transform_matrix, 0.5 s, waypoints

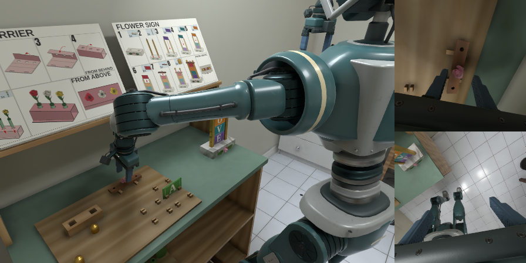R 355 -219 465, 0 0 -100, 0 -100 0, 110. L 457 526 69, 22 8 -97, 91 34 24, 48. Base. Camera -320 621 639, 79 -40 -47, -45 -89 1
right matrix: 1.000 0.000 0.000 0.355 0.000 -1.000 0.000 -0.219 0.000 0.000 -1.000 0.465; gripper: 0.110
left matrix: -0.351 0.909 0.224 0.457 0.936 0.341 0.085 0.526 0.001 0.240 -0.971 0.069; gripper: 0.048
base: 0.000 0.000 0.000

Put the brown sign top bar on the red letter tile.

left matrix: -0.357 0.927 0.113 0.459 0.934 0.353 0.051 0.525 0.007 0.124 -0.992 0.029
